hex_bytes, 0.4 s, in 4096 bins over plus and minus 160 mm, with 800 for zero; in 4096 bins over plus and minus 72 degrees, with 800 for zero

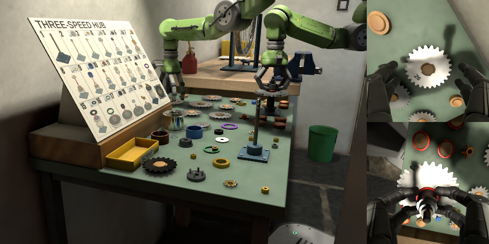R 328 224 1114, 1 100 0, -100 1 5, 25, tips 19 -21 131, 18 20 131, -18 15 131, -18 -17 130. L -49 270 1246, 0 100 0, -47 0 88, 115, tips 18 65 147, 18 -65 147, -18 -65 146, -18 65 146. Base. Camera 1111, 0 30 95, 100 -1 0

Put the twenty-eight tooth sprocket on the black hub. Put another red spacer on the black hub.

80380383C800800800EC780080080080080080080080080080D7FD7FD800800800800800800177800800800800800800800800800800800800800800800
